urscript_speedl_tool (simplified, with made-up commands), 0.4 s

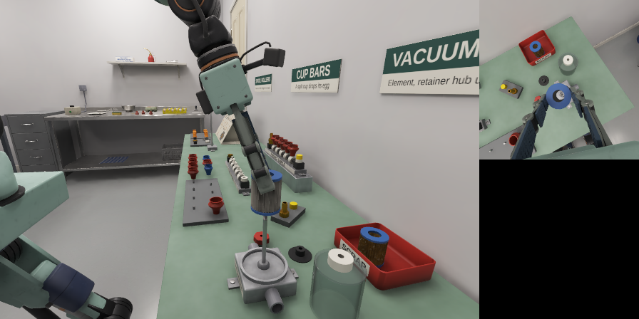R 40 137 376, 37 93 -3, -5 -1 -100, 52. Camera 366, 0 29 96, 100 0 0

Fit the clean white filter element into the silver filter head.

speedl(in_tool([-0.062, -0.001, 0.155, 0.00, 0.00, 0.00]), a=5)
rq_move(169)
